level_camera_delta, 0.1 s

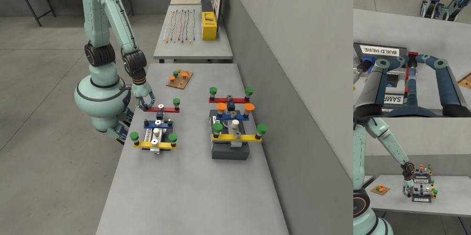R -180 624 675, 1 100 0, 46 0 89, 18, tips 0 -16 146, 15 9 146, -15 9 147. Base. Camera 723, -2 73 69, 100 3 0

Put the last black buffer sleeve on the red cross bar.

R500493500500500500508t500496500i504502500m496502500
